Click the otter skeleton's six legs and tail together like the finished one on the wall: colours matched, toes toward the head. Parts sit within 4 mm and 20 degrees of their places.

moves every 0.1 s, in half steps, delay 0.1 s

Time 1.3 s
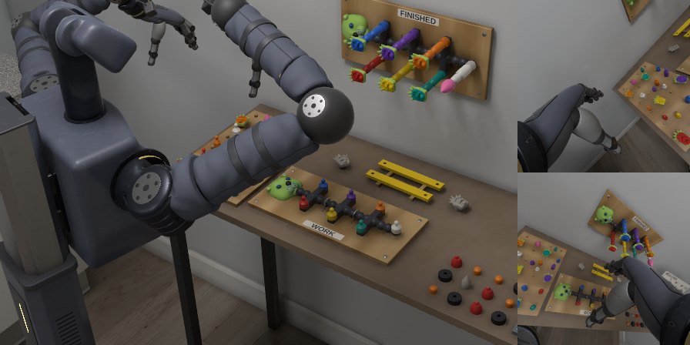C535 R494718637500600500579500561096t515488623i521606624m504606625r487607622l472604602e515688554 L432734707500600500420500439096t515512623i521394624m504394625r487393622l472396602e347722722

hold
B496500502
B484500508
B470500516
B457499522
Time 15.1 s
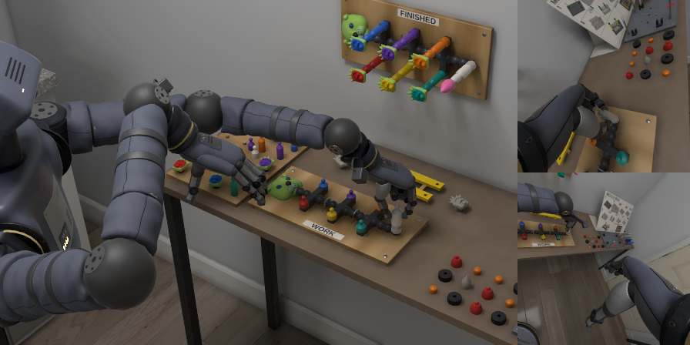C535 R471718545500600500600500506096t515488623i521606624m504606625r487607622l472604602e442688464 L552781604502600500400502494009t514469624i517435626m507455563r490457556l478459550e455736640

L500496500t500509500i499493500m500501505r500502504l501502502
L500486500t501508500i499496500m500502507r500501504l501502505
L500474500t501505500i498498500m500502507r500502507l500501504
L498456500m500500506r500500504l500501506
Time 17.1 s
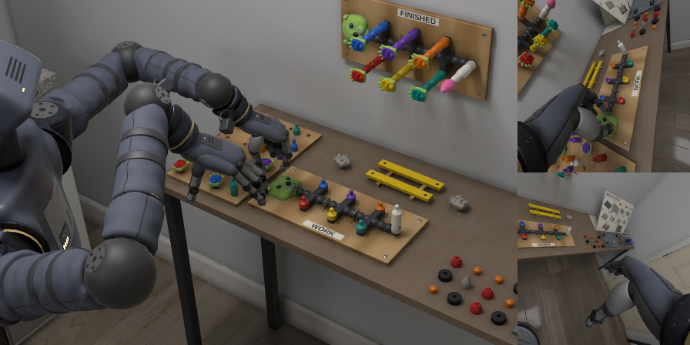C535 R471718545500600500600500506096t515488623i521606624m504606625r487607622l472604602e442688464 L484770638502600500400502494015t515475625i515432625m506457575r490460566l479461559e403731695

L410502543
L422512536
L442526529
L469536516
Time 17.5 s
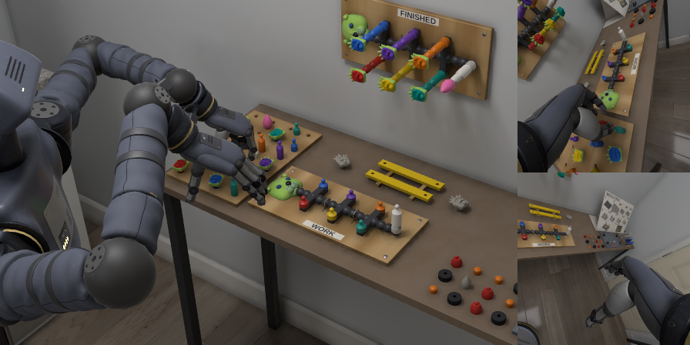C535 R471718545500600500600500506096t515488623i521606624m504606625r487607622l472604602e442688464 L467773646501600500400501494015t515475625i515432625m506457575r490460566l479461559e382729700

L490538507
L500524500500500502500
hold
L500500500
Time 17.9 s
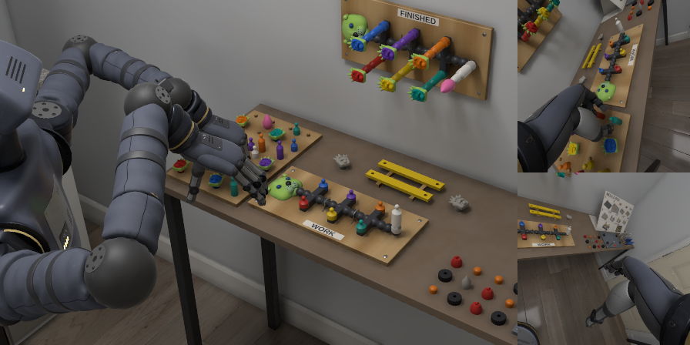C535 R471718545500600500600500506096t515488623i521606624m504606625r487607622l472604602e442688464 L466778646501600500400501494015t515475625i515432625m506457575r490460566l479461559e381729700

hold
L500504500
L498522500500500502500
L498540502
L500546502
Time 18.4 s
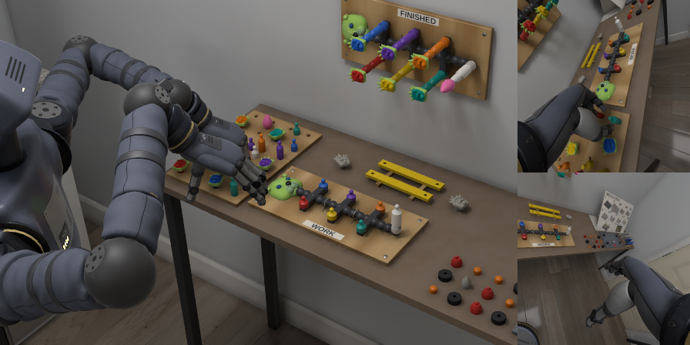C535 R471718545500600500600500506096t515488623i521606624m504606625r487607622l472604602e442688464 L465781646500600500400500494015t515475625i515432625m506457575r490460566l479461559e381730700

L500542500t500495500i500503500
L500528500t500494500i500504500
L500514500502500500500t500494500i500504500
Lt500495500i500505500
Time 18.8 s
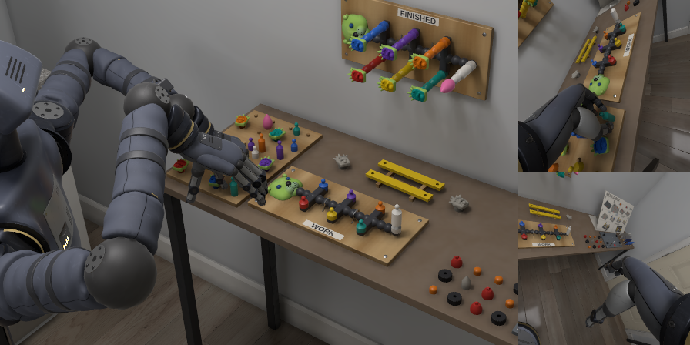C535 R471718545500600500600500506096t515488623i521606624m504606625r487607622l472604602e442688464 L465789647500600500400500494009t515470625i515434625m506457574r490460566l479461559e381731700

Lt500495500i500505500
Lt500495500i501505500
L500498500t500499500i500501500
L500488500t501492497i501508497m500500499r500500499l500500499
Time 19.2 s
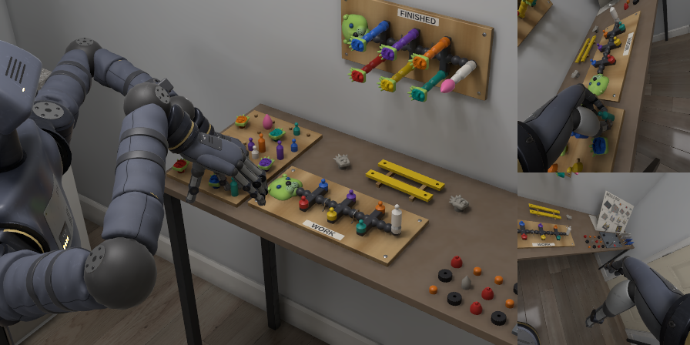C535 R471718545500600500600500506096t515488623i521606624m504606625r487607622l472604602e442688464 L465789647500600501400500494004t515467625i515438626m506457574r490460566l479461559e382731700

L500474500t501485494i502515494m500500497r500500497l500500497
L508458496t502480492i503519492
L521448487m500500497r500500497
L545450473i503518494m500500497r500500497l501499498e560500495
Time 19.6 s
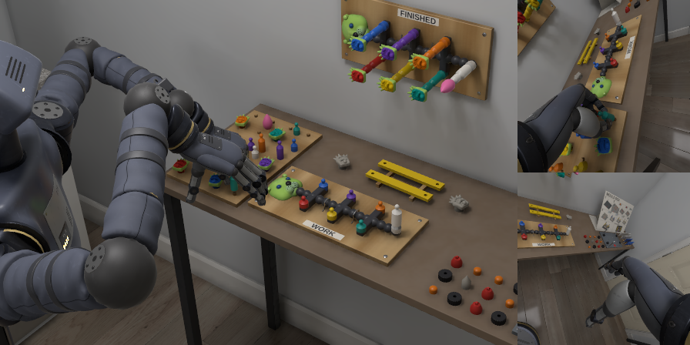C535 R471718545500600500600500506096t515488623i521606624m504606625r487607622l472604602e442688464 L467782646500600501400500494002t515465624i516440625m506457572r490460563l479461557e384730700

L566458460m500500497l501499498e587500487
L581470451500500498500m500500497r500500497l501499498
L585482447i503518493m500500497r500500497l500500498
L587490447
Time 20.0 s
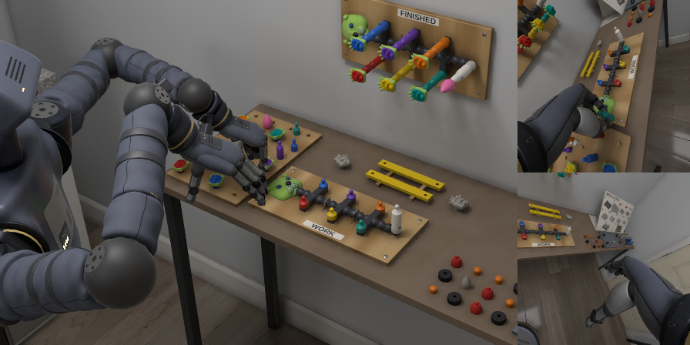C535 R471718545500600500600500506096t515488623i521606624m504606625r487607622l472604602e442688464 L482774637500600501400500494002t515465624i515439625m506456569r490460560l479460554e405731695

L585494447m500500497r500499497l500500498
L587498447500500498500
L587500447m500500497l500499498e579502447
L587502447e577498442
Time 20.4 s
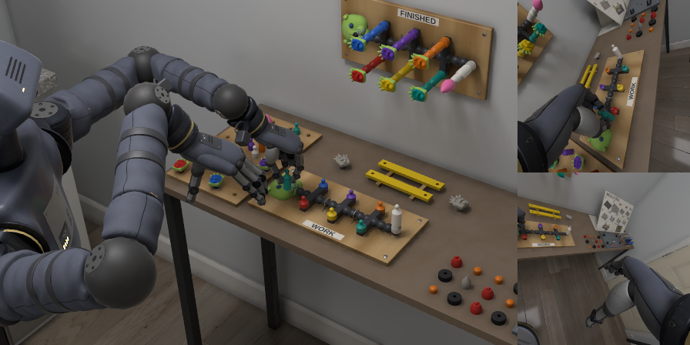C535 R471718545500600500600500506096t515488623i521606624m504606625r487607622l472604602e442688464 L499773627500600501400500494002t515465624i515439625m506456566r490459557l479460552e421733687

L585504447m500499498r500499499l500499499e573500438
L585504449500500498500e566502434
L585502449
L578506454500500496500r499498499
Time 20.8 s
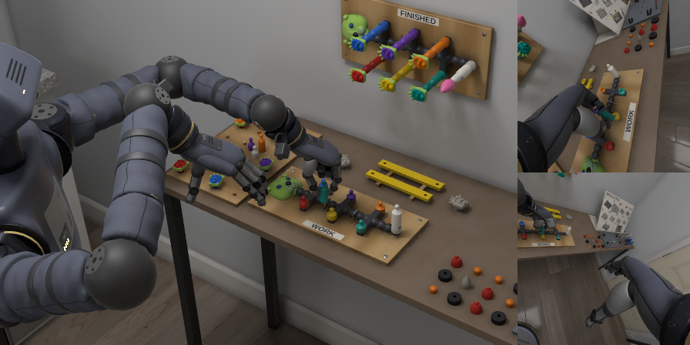C535 R471718545500600500600500506096t515488623i521606624m504606625r487607622l472604602e442688464 L520773614500600500400500494002t515465624i515439625m506455563r490458556l478459551e441732669

L566512462
L547518473
L527524486
L512516495
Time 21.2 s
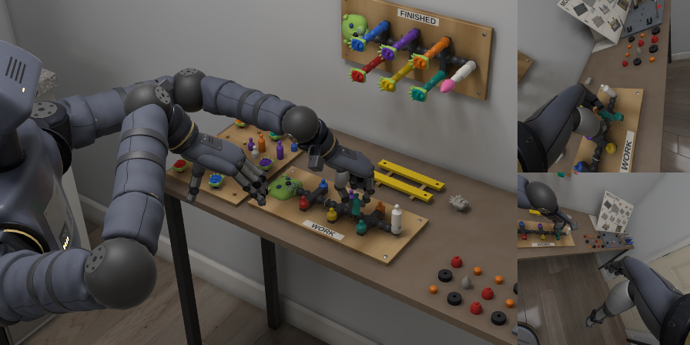C535 R471718545500600500600500506096t515488623i521606624m504606625r487607622l472604602e442688464 L533776606501600501400501494002t515465624i515439625m506455563r490457556l478458551e447734658

L502504500
hold
hold
L500506502500500498500t503480493i504520492
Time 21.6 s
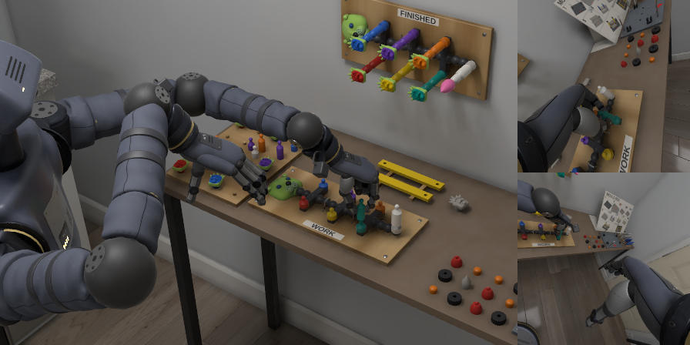C535 R471718545500600500600500506096t515488623i521606624m504606625r487607622l472604602e442688464 L534778606502600501400502494002t515465624i515439625m506455563r490457556l478458551e447735658

L500510504500500496500t503479492i504521491
L498514502
L498516500
L500520502
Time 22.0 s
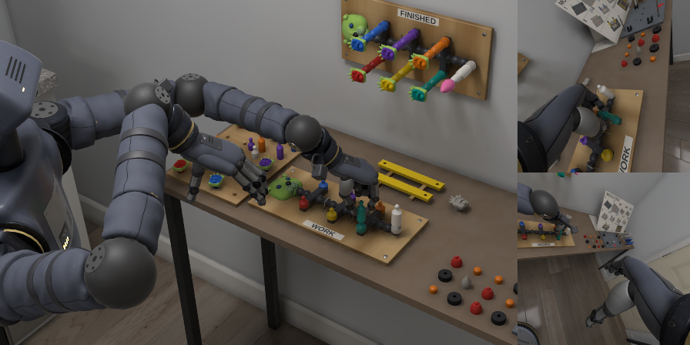C535 R471718545500600500600500506096t515488623i521606624m504606625r487607622l472604602e442688464 L534780606504600500400504494002t515465624i517440625m506455563r490457556l478458551e447737659

L500522502500500502500
L498528502500500504500
L498534504
L498534504
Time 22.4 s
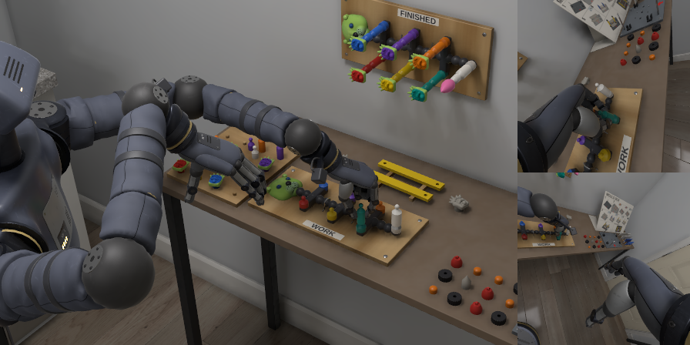C535 R470718545500600500600500506096t515488623i521606624m504606625r487607622l472604602e442688464 L534781606504600500400504494002t515465624i517440625m506455563r490457556l478458551e447737659

hold
hold
L500518502
L500506500500500502500t502481493i502519493
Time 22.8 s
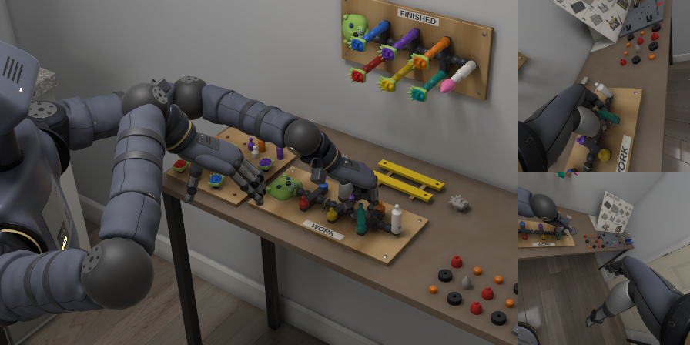C535 R470718545500600500600500506096t515488623i521606624m504606625r487607622l472604602e442688464 L534781606504600500400504494002t515464623i517439625m506455563r490457556l478458551e447738659

L502504500t502482493e500490502
L500502500t502487496i502514496e500490502
Lt501495499i502505499e500498500
L500502500t500501500i501500500
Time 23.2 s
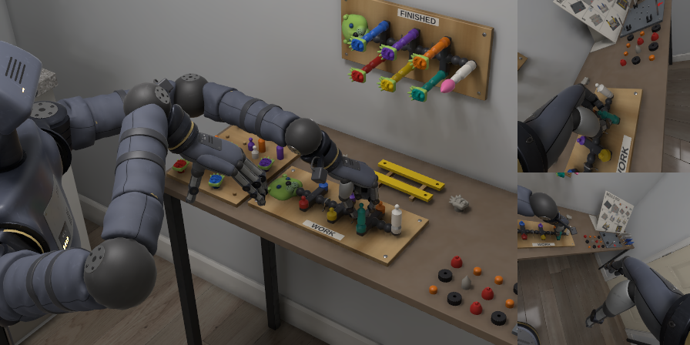C535 R471718545500600500600500506096t515488623i521606624m504606625r487607622l472604602e442688464 L534781606504600500400504494002t515465624i516439625m506455563r490457556l478458551e447736659

Lt500502500i500498500
Lt500503500i500497500
Lt500503500i500497500
hold
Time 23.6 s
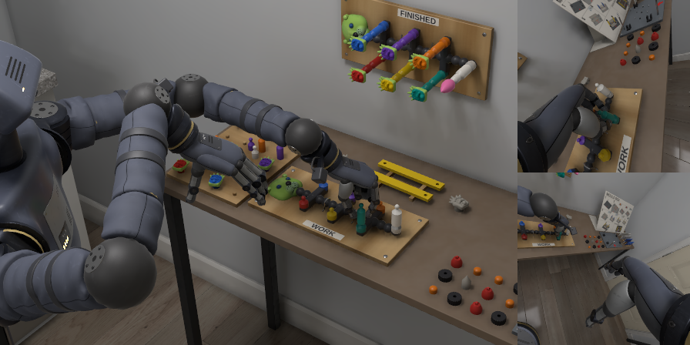C535 R471718545500600500600500506096t515488623i521606624m504606625r487607622l472604602e442688464 L534781606503600500400503494006t514467624i517436625m506455563r490457556l478458551e447736659

Lt500504500i499499500m500501504r500502504l500501503
Li499499500m500501507r500501503
Lt501503500i499499500m500502507r500502507l501502506
L500496500m500500505r500500504
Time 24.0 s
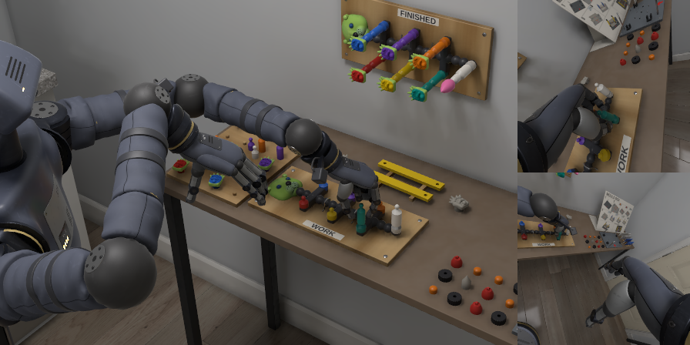C535 R471718545500600500600500506096t515488623i521606624m504606625r487607622l472604602e442688464 L534781606503600500400503494011t514472624i516434625m506457569r490458560l478460554e447736659

L502478500500500504500m500500505r500500504l500500503
L502462500498500506500m500500502r500500502l500500502
L502470500m500500502r500500502
L502488500500500502500m500499501
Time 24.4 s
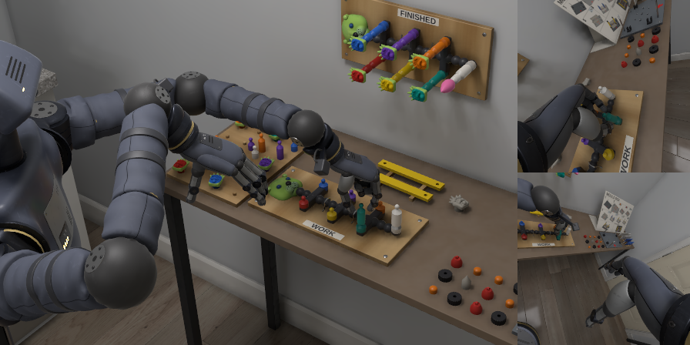C535 R471718545500600500600500506096t515488623i521606624m504606625r487607622l472604602e442688464 L534776606501600499400501494012t515472624i516433625m506457573r490459564l478461558e448734658

L500500500r500500502l501500501
Lt500497500i500504500r500501502l501500501
Lt500496500i500505500
Li500505500
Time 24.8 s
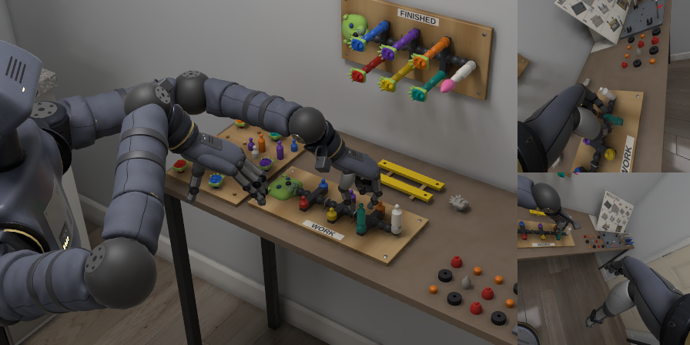C535 R471718545500600500600500506096t515488623i521606624m504606625r487607622l472604602e442688464 L534776606500600500400500494009t515470624i516436626m507456574r490459566l479461559e448733658

Lt500497500i500505500
Lt500497500i500505500
Li501505500
Lt500497500i501506500
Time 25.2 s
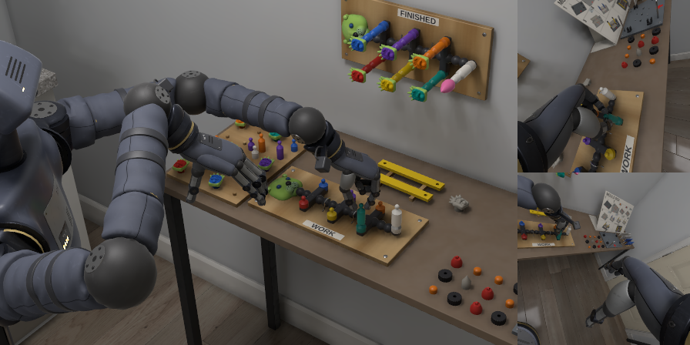C535 R471718545500600500600500506096t515488623i521606624m504606625r487607622l472604602e442688464 L534776606500600500400500494003t515467624i516441626m507456574r490460566l479461559e448733658

Lt500497501i501506500
Lt499497501i500506500
Lt500498500i500504499
Lt501492497i502510496m500500498r500500498l500500499
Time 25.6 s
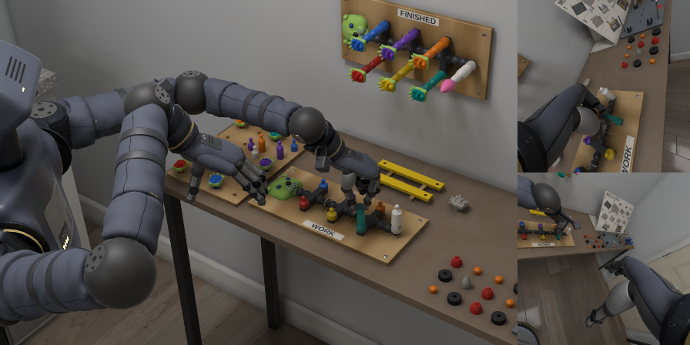C535 R471718545500600500600500506096t515488623i521606624m504606625r487607622l472604602e442688464 L534776606500600500400500494000t515466625i516446626m507456574r490460566l479461559e448733658

Lt502484494i503514494m500500497r500500497l500500497
L500504500t502480492i502513493m500500497l501500497
L498514502500500502500i502511494m500500497r500500497
L498528502t503481493i502512494m500500497r500500497l501499498
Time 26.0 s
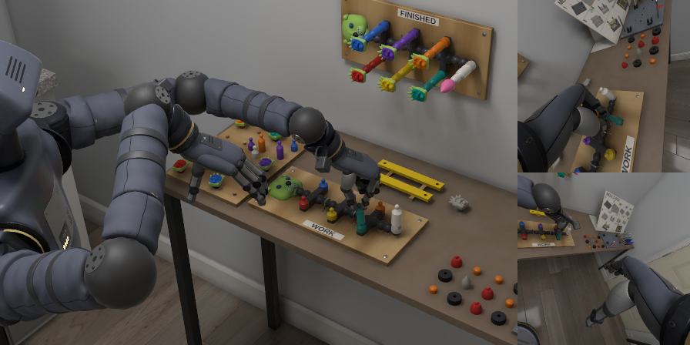C535 R471718545500600500600500506096t515488623i521606624m504606625r487607622l472604602e442688464 L534776606500600500400500494000t514464624i516447625m507456571r490460563l479461557e448734658

L496536504502500504500t503484494i503515493m500500497l500500498
L496544504502500506500t502486495i502517493m500500497r500500497l500500498
L496546504m500500497l500500498
hold
